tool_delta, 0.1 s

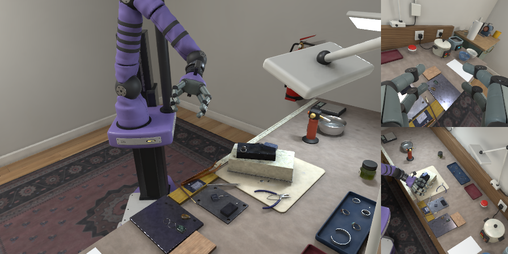R -24 355 806, -13 36 -92, -95 -30 2, 61, tips 18 -39 147, 18 38 147, -18 38 147, -18 -38 147. Camera 679, -2 47 88, 100 5 0

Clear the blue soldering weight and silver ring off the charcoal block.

R498455487518500496501t500500500i500501500m500501500r500499500
